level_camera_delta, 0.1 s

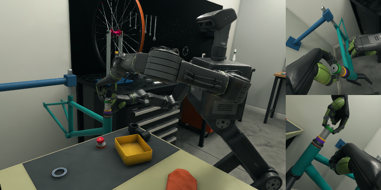R -156 397 983, -61 69 -38, -60 -72 -36, 0, tips 14 42 124, 21 52 126, 4 50 125, -12 51 122, -28 53 109. L -153 299 895, -1 100 0, 85 1 -53, 29, tips 15 -24 124, 24 -69 125, 6 -68 124, -9 -40 59, -21 -40 54. Base. Camera 414, 2 28 96, 100 -6 0

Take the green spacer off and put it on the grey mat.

R500500500t501503499i500497499m500499500r500500500l500501500 L501481501500500500485t501491498i499504499m500503499r500499498l500499499 B500500500
